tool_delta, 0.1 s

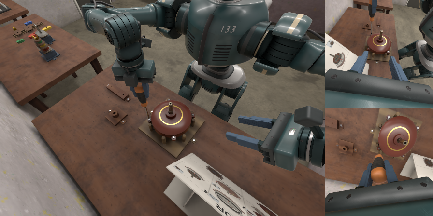R -101 374 323, 0 100 -1, 98 0 -19, 29. L 162 351 171, -64 54 55, 68 7 73, 54. Base. Camera 623, -7 82 57, 100 8 0

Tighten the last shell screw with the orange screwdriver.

R500500499500500500472 L500500500 B500500500
